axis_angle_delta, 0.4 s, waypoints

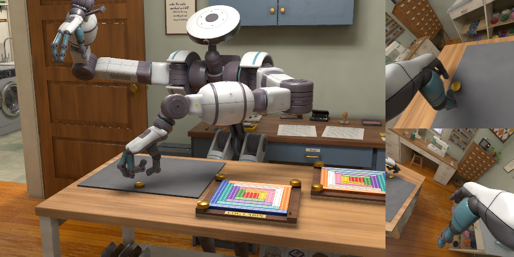R 632 -407 1258, 0 0 -100, 100 0 0, 119, tips 21 -14 152, 30 130 154, 6 130 155. L 900 92 903, 1 0 -100, -84 55 0, 22, tips 24 -28 133, 25 -88 135, 9 -54 93. Base. Camera 2043 883 1383, -86 -45 -23, -46 89 -1

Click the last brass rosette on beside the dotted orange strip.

right position: 0.0 0.1 0.0; rotation: -0.91 -0.23 -0.34 0.3; thumb: 0.0 0.0 0.0
left position: -0.3 -1.1 -1.4; rotation: 0.11 0.99 -0.13 0.2; thumb: 0.0 0.0 0.0; index: 0.0 0.0 0.0; middle: 0.0 0.0 -0.1
base: 0.0 0.0 0.0
